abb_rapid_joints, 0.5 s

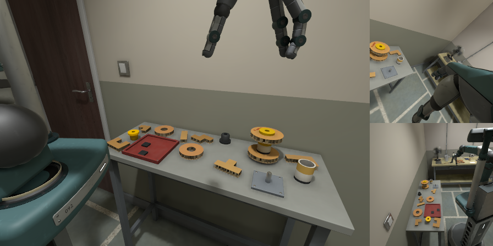R joints -1 -15 109 49 1, 477 23 441, 0 1 -100, 100 1 0, 96, tips 15 -12 123, 21 106 124, 4 106 125. Torso joints 667. Base. Camera 397 -265 439, -5 92 -38, 100 5 -1
MoveAbsJ [-1.1,-15.2,109.5,48.8,0.9], vmax, fine, tool0;
g_MoveTo 96.0;
Set_thumb [15.0,-12.0,123.1];
Set_index [21.2,105.6,124.3];
Set_middle [4.0,106.3,125.3];
Set_torso [667.1];
Set_base [0.0,0.0,0.0];

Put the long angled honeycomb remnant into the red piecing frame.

MoveAbsJ [-1.3,-15.2,109.5,48.8,1.0], vmax, fine, tool0;
Set_base [14.5,0.6,5.4];
